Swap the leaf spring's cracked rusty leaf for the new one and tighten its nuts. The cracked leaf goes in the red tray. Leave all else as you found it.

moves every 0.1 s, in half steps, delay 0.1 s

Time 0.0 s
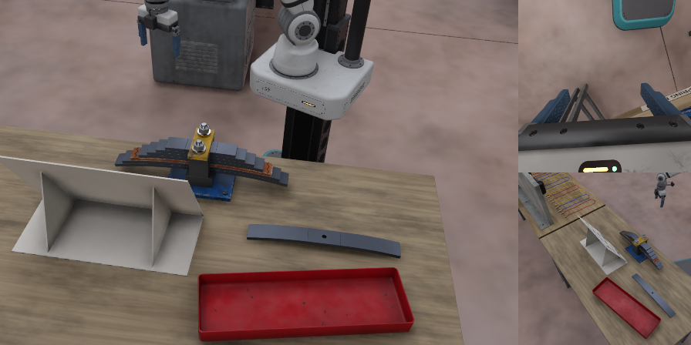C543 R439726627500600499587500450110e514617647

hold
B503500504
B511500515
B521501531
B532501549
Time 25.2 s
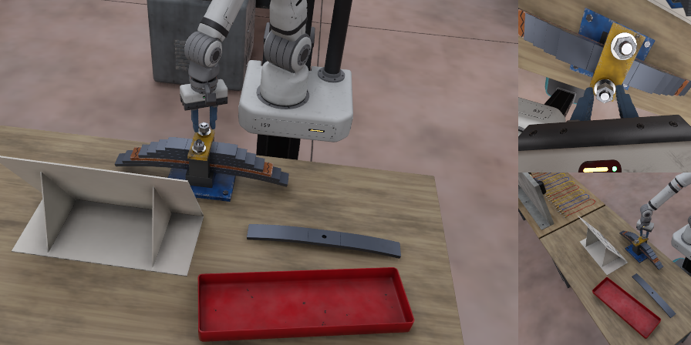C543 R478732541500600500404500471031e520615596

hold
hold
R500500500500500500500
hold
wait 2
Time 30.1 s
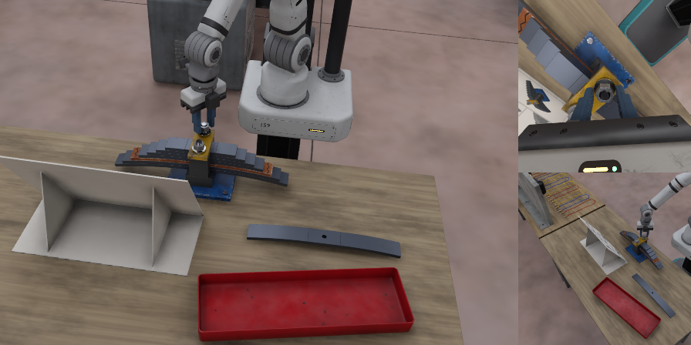C543 R477732541500600500580500560034e521614597

R500498500500622500500
R500500500500620500500
R499500502500620500500
R500500500500620500500
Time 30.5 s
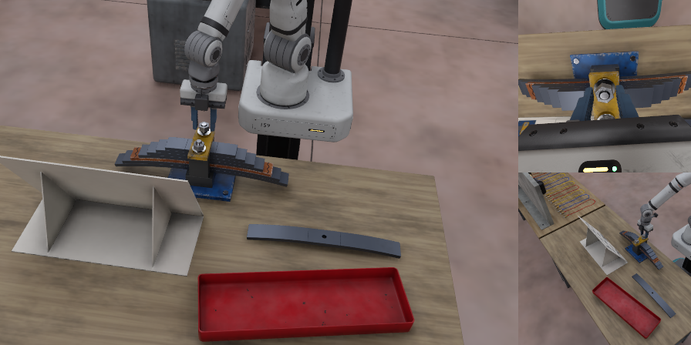C543 R477732541500600500598500481034e521614597

R500500500500620500500
R500500500500620500500
R500500500500620500500
R500500500500620500500
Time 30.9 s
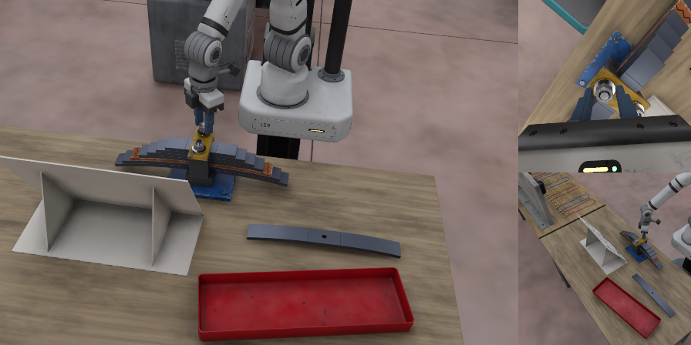C543 R477732541500600500552500415034e521614597

R500500500502620501500
R500500500501620503500
R500500500499620502500
R500500500499620502500
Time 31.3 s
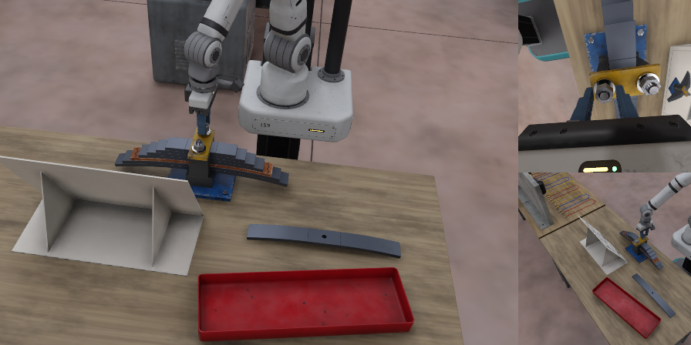C543 R477732541500600501482501402034e520615596

R500498500500620500500
R500498500500616500500
R500500500499598502500
R500500500499574502466
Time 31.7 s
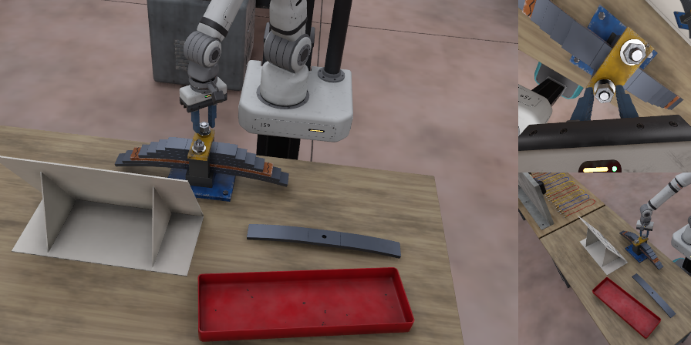C543 R477732541500600500411501454034e520615596

R502500501500542500500
R500500500500520500500
R500500500
R500500500500502500500
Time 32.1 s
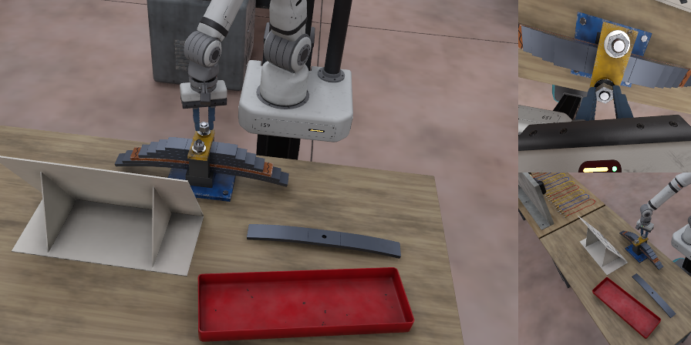C543 R477732541500600500402500479025e520614597

hold
hold
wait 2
R500500500500458500500
R500500500500414500500
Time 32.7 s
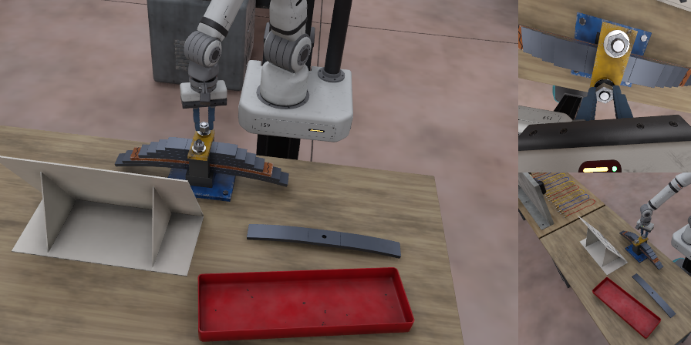C543 R477732541500600500402500479024e520614597

R500500500500388500500
R500500500501386498500
R500500500501386498500
R500500500501386498500
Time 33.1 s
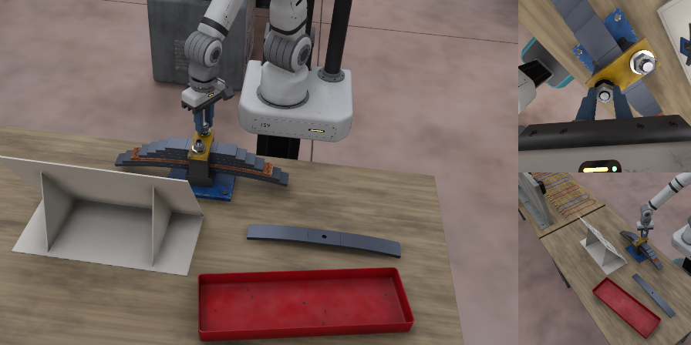C543 R477732541500600500443500418024e521614597

R500500500501384498500
R500500500501384498500
R500500500501386498500
R500500500501386498500
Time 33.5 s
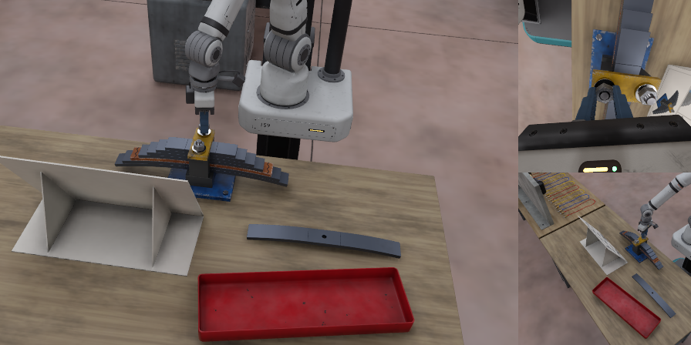C543 R477732541499600500519500402024e521614597

R500500500501384498500
R500500500503384499500
R500500500503386499500
R500500500503386499500
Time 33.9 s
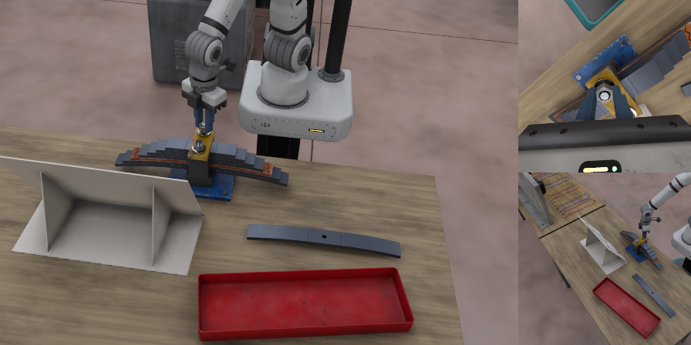C543 R477732541500600499578500437024e521614597

R500500500503384499500
R500500500500384500500
R500500500500384500500
R500500500500386500500
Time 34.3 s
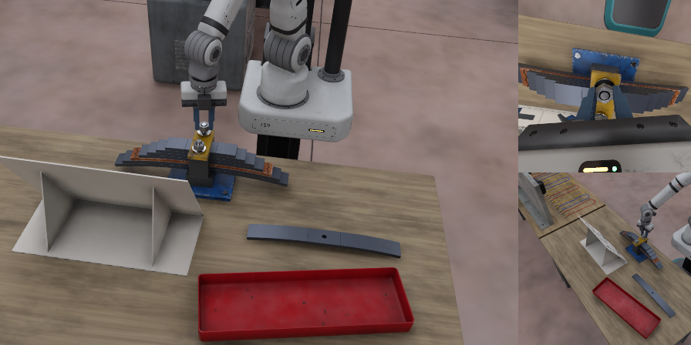C543 R477732541500600499598500521024e521614597

R500500500500386500500
R500500500501386498500
R500500500501384498500
R500500500500386500500
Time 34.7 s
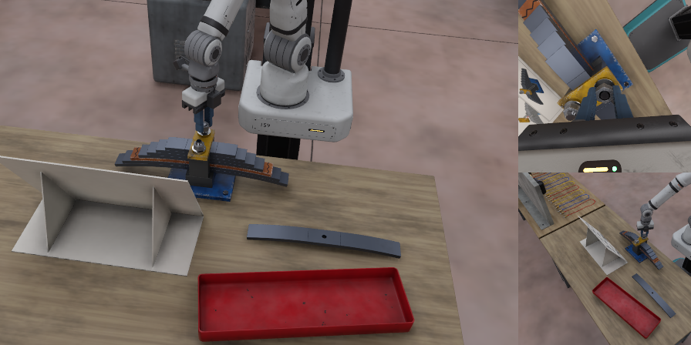C543 R477732541500600499554501584024e521614597

R500500500501398498500
R500498500500416500500
R500496500500450500500
R500492500500480500500
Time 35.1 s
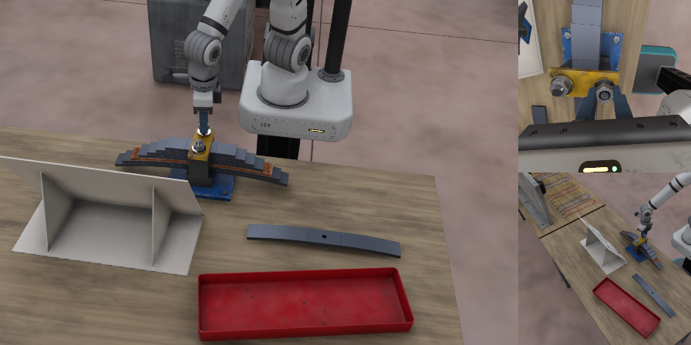C543 R477732541500600500491500600024e521614597

hold
hold
R500500500500500500500
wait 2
R500492500
R500480500
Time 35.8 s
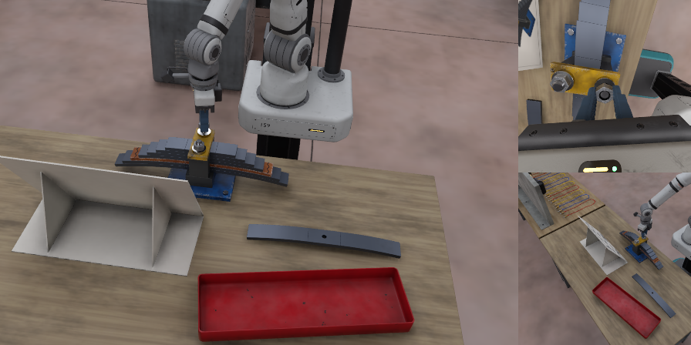C543 R477731541500600500487500599024e521614597

R501460498500502500500
R503446493500506500500
R509446477500518500500
R515460460500534500500
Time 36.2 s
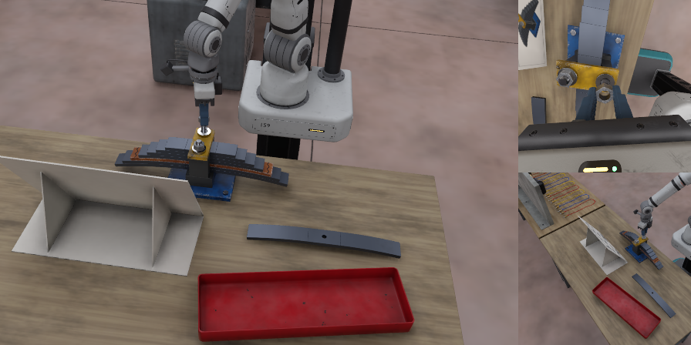C543 R478724540500600500488500599024e524613601

R521490437500554500500
R527518420500570500500
R531544413500580500500
R530558415499584502500
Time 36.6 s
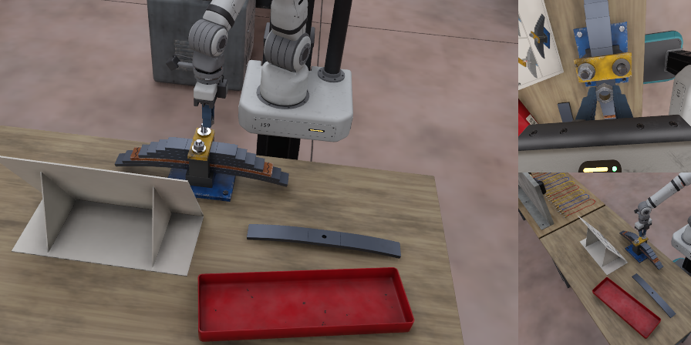C543 R481720531500600500515500599024e523614596

R527572424499586502500
R524582432497586501500
R521592442498586499500
R519598447497586501500
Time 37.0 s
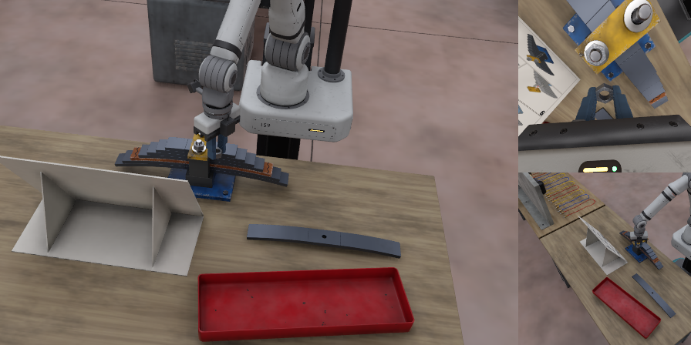C543 R487734513500600501573500569024e518619579

R517600451497586501500
R517600455497582501500
R514592462500570500500
R510582469500556500500
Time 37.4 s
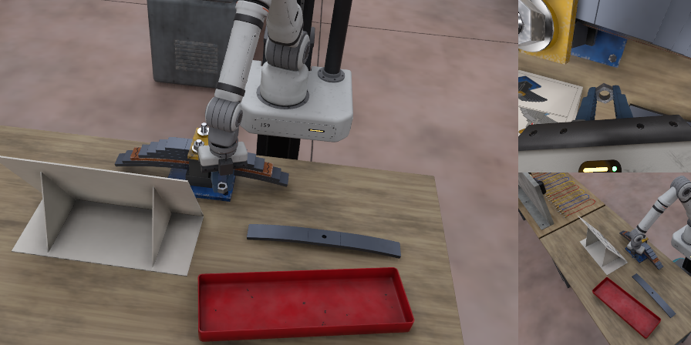C543 R491754503500600500599500517024e514629562

R507564481498536499500
R503546493497520501500
R501526498
R500514500
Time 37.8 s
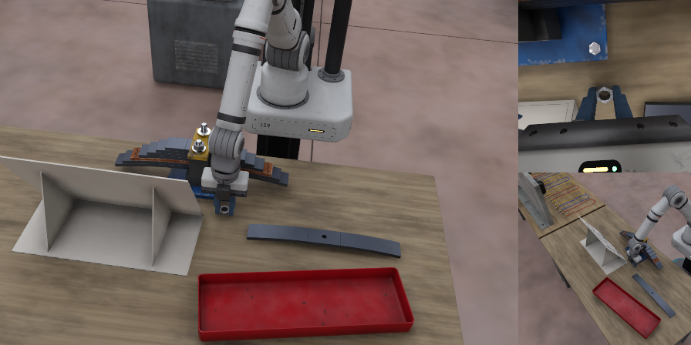C543 R492767498500600500599500488024e512636552

hold
R500506500
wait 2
R500500500
hold
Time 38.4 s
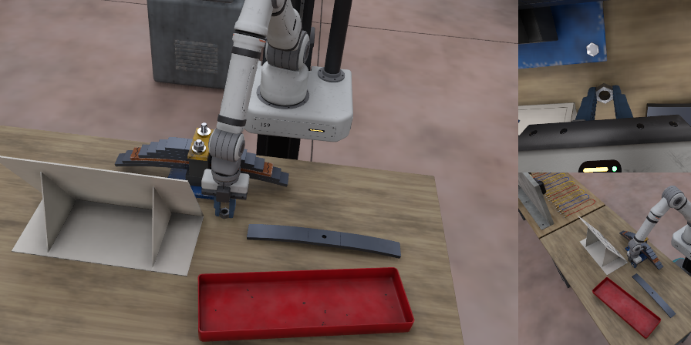C543 R492769498500600500599500488024e511637551

hold
R500500500
R500500500500500500513
hold
hold
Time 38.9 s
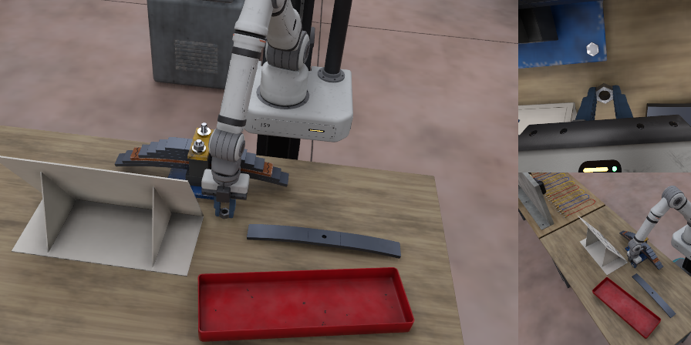C543 R492769498499600500599500488025e512637551

hold
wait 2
R500496500
R500486500
R499470502500506500500
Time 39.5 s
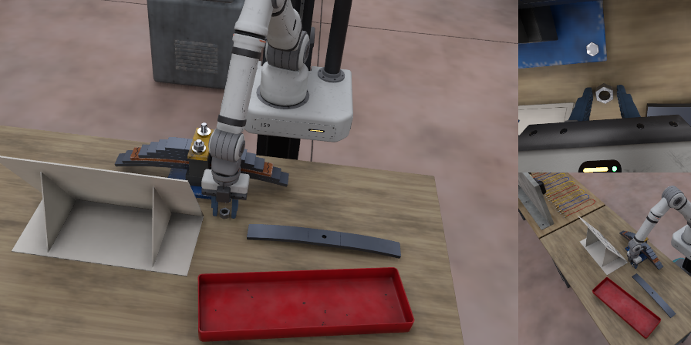C543 R492768498499600500599501488037e512637551

R496450505500520500500
R494436508500540500505
R489430513500566500500
R487434518500588500500
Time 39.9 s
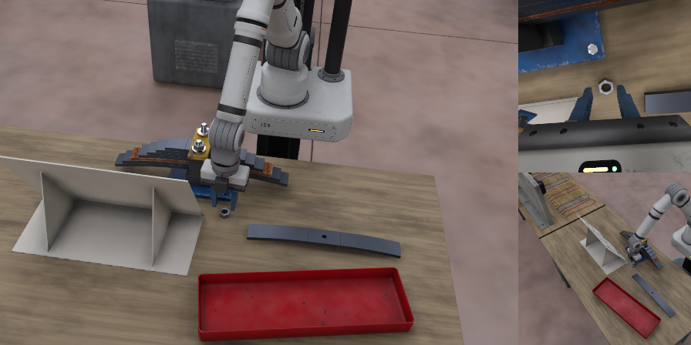C543 R492760499499600500597500474037e513632557

R484440524500604500500
R483444525500612500500
R483446525500616500500
R482446524500616500500
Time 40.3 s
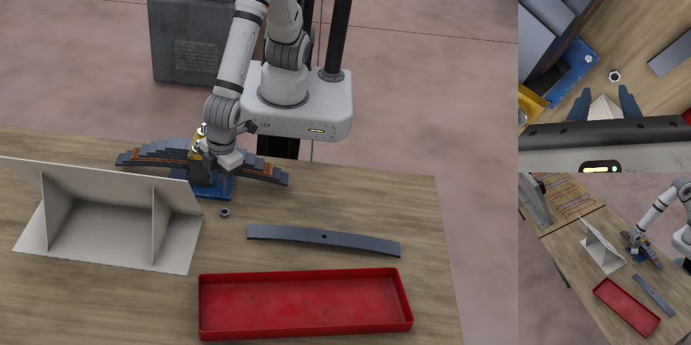C543 R489749503500600500567500426042e515626566

R481448526502616501500
R480448528502616501500
R478452532500616500500
R477454533499616502500
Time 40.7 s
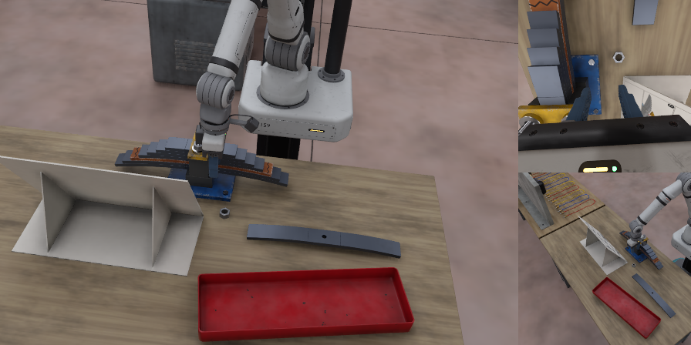C543 R485737509500600500483500401042e516622574

R476454535499616502500
R476456535500614500500
R473464538500614500500
R473478538502606501500
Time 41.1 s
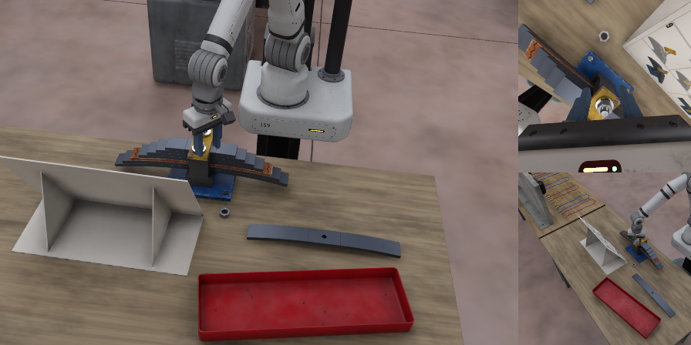C543 R481728515500600500417500444042e517618583

R477498533502590501500
R483520525500568500500
R490538517500542500500
R494542508500520500500
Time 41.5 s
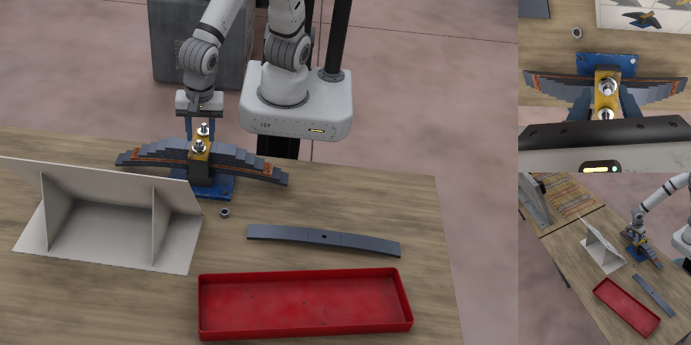C543 R476726522501600500400501504042e517617587

R498532504
R500518500499502502460
R500508500499500502460
R500506500500498500460
